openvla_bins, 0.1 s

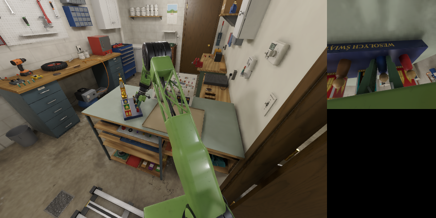R -250 -14 1088, -39 86 32, 58 50 -64, 25. Base. Head -14 38. Camera 691, 0 -79 -61

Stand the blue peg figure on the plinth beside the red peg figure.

128 128 128 128 128 128 88 128 128 128 128 128
